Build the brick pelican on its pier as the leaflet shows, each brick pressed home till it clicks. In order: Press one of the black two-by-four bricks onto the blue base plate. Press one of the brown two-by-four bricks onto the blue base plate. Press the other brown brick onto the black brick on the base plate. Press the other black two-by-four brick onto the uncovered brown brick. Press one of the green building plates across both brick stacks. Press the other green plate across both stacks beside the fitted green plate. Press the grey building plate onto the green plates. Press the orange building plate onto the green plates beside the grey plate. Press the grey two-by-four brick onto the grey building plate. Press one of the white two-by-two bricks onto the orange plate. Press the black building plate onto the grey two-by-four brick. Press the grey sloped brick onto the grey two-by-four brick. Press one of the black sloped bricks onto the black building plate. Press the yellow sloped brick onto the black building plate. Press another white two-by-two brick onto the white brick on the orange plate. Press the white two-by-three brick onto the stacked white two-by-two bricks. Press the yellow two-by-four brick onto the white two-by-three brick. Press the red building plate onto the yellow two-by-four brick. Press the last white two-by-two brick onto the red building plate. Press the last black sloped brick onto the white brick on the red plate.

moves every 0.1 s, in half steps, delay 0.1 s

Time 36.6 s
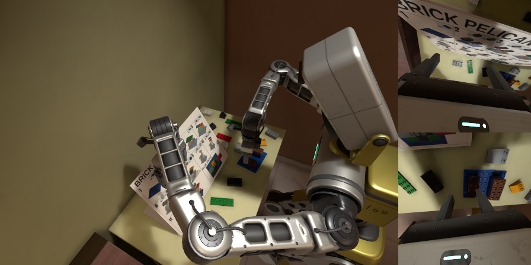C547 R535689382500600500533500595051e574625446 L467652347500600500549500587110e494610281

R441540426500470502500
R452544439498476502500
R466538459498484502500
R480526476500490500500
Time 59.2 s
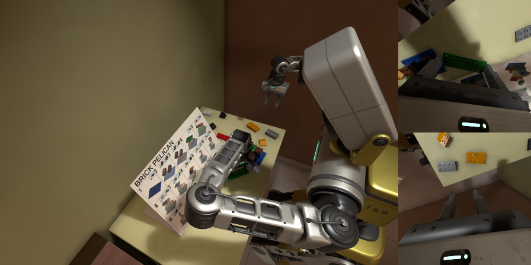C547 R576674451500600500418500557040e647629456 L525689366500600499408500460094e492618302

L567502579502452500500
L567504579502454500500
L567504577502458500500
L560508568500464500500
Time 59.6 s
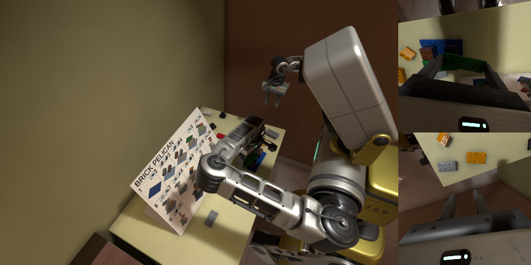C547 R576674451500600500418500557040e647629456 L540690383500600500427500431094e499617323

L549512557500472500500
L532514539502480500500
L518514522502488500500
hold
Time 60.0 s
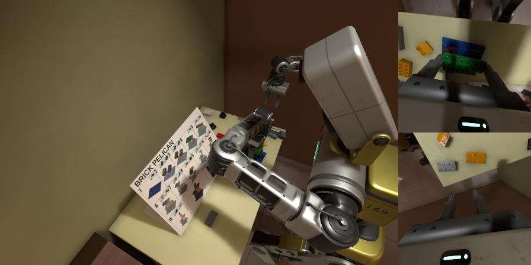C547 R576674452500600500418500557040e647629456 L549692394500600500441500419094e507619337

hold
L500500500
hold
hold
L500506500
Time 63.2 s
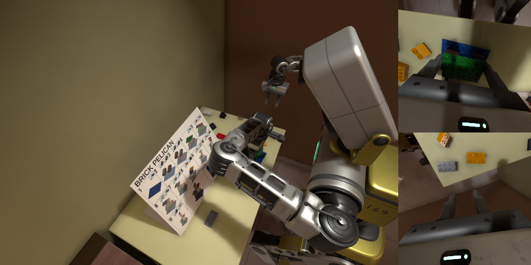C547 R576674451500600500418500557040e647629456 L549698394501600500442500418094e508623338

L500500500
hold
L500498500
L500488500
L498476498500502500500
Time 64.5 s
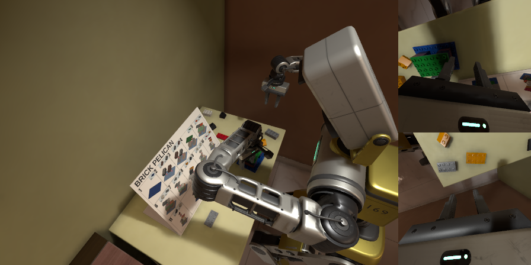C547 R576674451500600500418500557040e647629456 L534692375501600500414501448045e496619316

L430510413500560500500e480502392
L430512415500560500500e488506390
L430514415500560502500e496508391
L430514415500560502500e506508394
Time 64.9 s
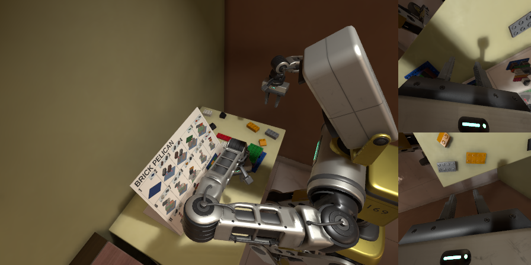C547 R576674451500600500418500557040e647629456 L519694356501600500401501489045e491620292

L430514415498558500500e514508399
L432514417498554500500
L437514424500546500500
L446514435500538502500
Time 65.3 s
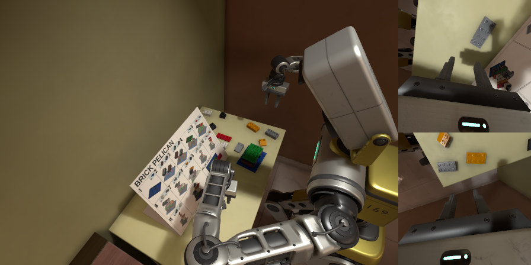C547 R576674451500600500418500557040e647629456 L504697338501600500405501530045e494622270

L460512452500526502500
L477508472498516500500
L489504487498508500500
hold
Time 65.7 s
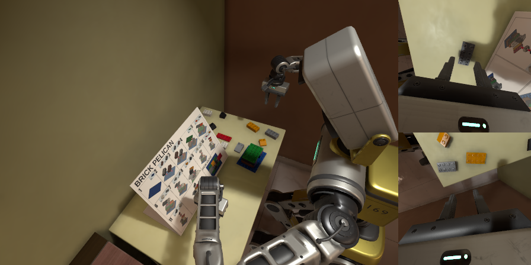C547 R576674451500600500418500557040e647629456 L495699328500600500413500549045e498624258

hold
hold
L498512500
L498526500
L498532500
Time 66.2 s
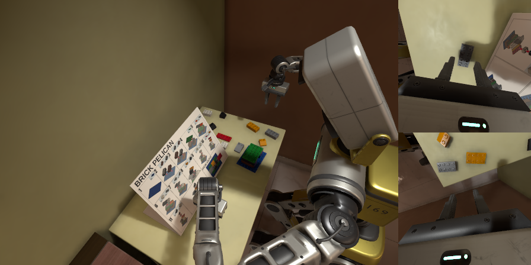C547 R576674451500600500418500557040e647629456 L495700327500600500414500550045e498625258

L500528502
L500522502
L500516500
L498508500
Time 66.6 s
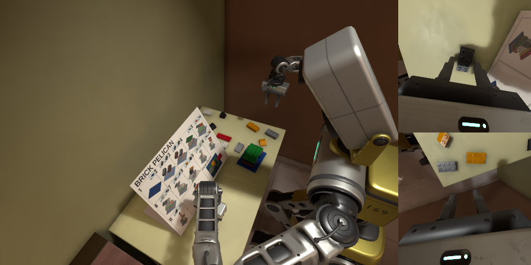C547 R576674451500600500418500557040e647629456 L495706327500600499414501550045e497627260

L500504500
hold
hold
L500500500500500500460
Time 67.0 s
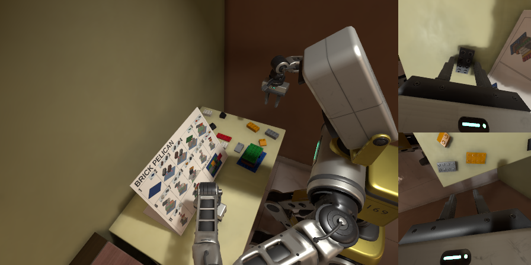C547 R576674451500600500418500557040e647629456 L495708327500600500414500550045e497628260

L500500500500500500460
L500500500500500500463
hold
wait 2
L500484500
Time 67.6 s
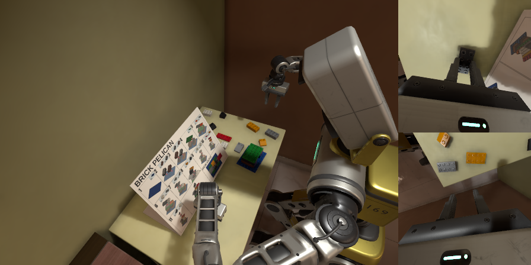C547 R576674451500600500418500557040e647629456 L495708327500600500414500550024e497628260

L504466504
L514444519502502500500e499472508
L527430537
L543436558500502500500
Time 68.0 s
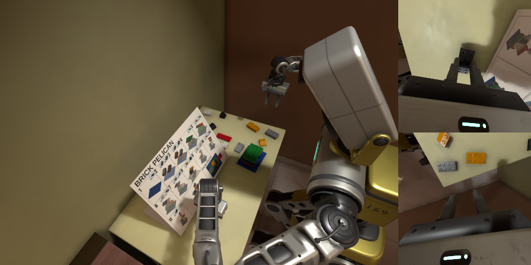C547 R576674451500600500418500557040e647629456 L496701329500600500414500551024e497625260

L557450576498504500500
L566466587
L568476591500502500500e484476609
L569488593500504500500e491480616
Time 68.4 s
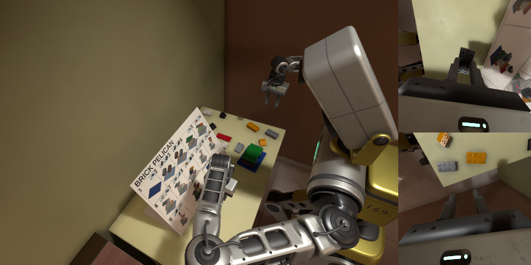C547 R576674451500600500418500557040e647629456 L507690344500600499415500553024e493619275

L567492595502504500500e499488614
L569498593502504498500e509496615
L569498593e517498612
L569500593500504500500e526502611
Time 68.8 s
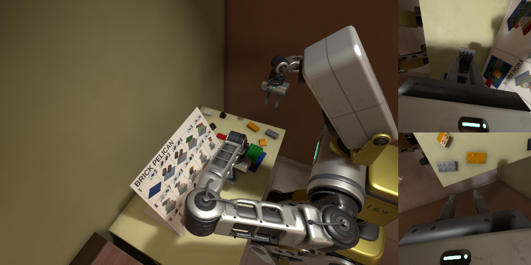C547 R576674451500600500418500557040e647629456 L521688363500600499416500555024e492616300

L569502593e536504610
L570504591502504500500
L568506591
L562508584
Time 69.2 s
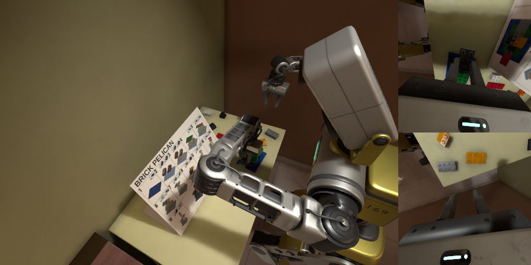C547 R576674451500600500418500557040e647629456 L536688383500600499418500557024e500616324

L553510573500502500500
L537512550
L519514528502502500500
L507510513
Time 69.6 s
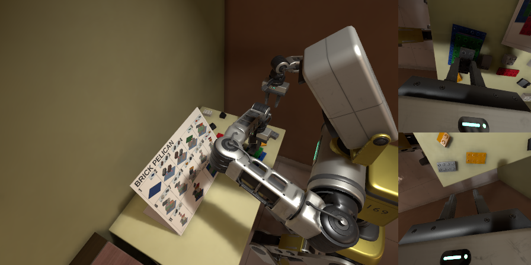C547 R576674451500600500418500557040e647629456 L547690398500600499418500558024e510620339

hold
hold
hold
L500506498
L500512498
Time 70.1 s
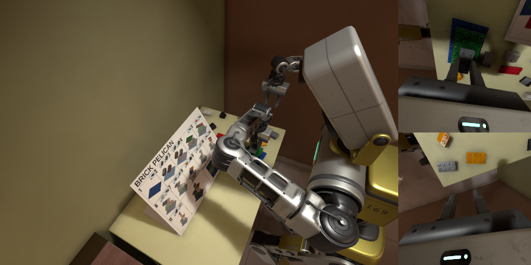C547 R576674451500600500418500557040e647629456 L548691400500600500419500558024e511621341

L500514500
L500510500
L500506500
hold
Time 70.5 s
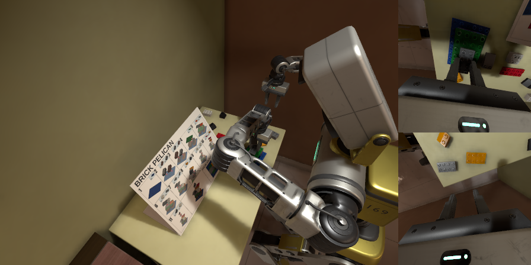C547 R576674451500600500418500557040e647629456 L549694400500600500419500558024e511622341

hold
L500508500
L500516500
L498522500500500498500
L498528500
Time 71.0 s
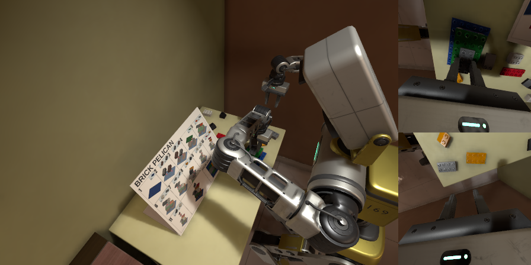C547 R576674451500600500418500557040e647629456 L549695400500600500419500558024e511622341

L498530500500500496500
L498532500
L498532500498500502500
L498530500497500506500
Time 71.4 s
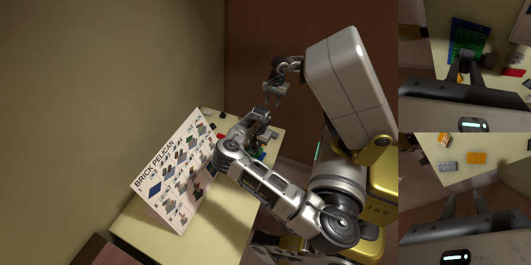C547 R576674451500600500418500557040e647629456 L549695400501600501419500558024e510623341

L500516500
L498504498500500500500
L500500498500500498500
L500500500
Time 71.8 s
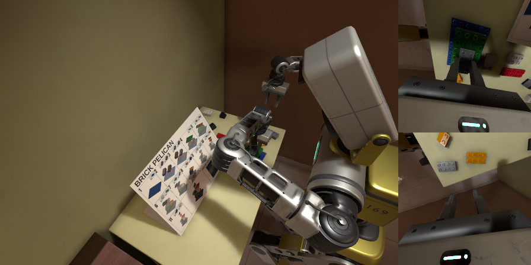C547 R576674452500600500418500557040e647629456 L548695400499600500419499558024e511623341

hold
hold
L500500500500500498510
L500500500500500498509
L500500500
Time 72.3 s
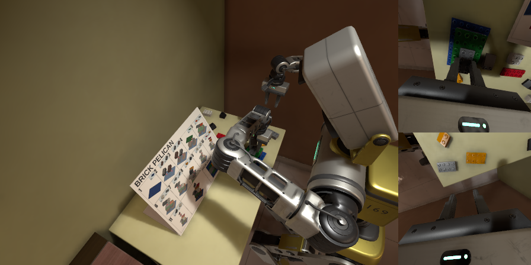C547 R576674451500600500418500557040e647629456 L548695400500600500419500558033e511623341

hold
L500498500
L498490498
L497478494
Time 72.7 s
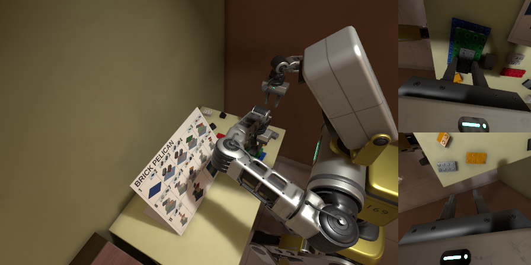C547 R576674451500600500418500557040e647629456 L548695400500600500419500558033e510623341

L486468477
L474464457
L462462438
L455462423
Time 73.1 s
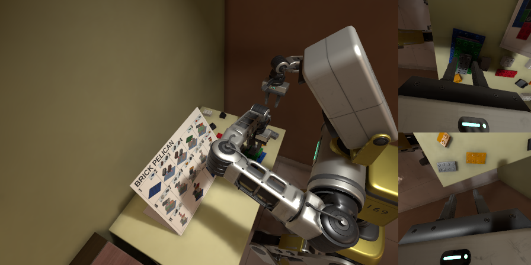C547 R576674451500600500418500557040e647629456 L545688393500600500419500558033e507619336

L450464417
L448468415e463472408
L448472415
L448472415
